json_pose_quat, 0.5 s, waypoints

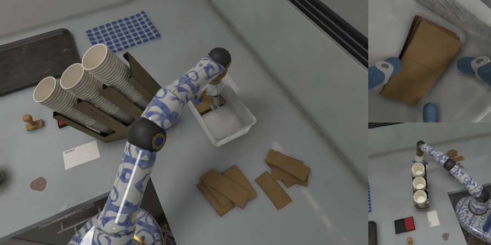R 690 -67 45, 13 14 -98, 67 72 19, 74, tips 0 -45 146, 39 22 146, -39 23 147. Base. Camera 114 -208 831, 48 20 -86, 35 -94 -3
{"arm": {"position": [0.690, -0.067, 0.045], "rotation": [0.037, 0.364, 0.927, 0.089], "gripper": 0.074, "thumb": [0.000, -0.045, 0.146], "index": [0.039, 0.022, 0.146], "middle": [-0.039, 0.023, 0.147]}, "base": [0.000, 0.000, 0.000]}

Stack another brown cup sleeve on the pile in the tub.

{"arm": {"position": [0.645, -0.094, 0.130], "rotation": [0.048, 0.417, 0.903, 0.086], "middle": [-0.039, 0.022, 0.147]}}
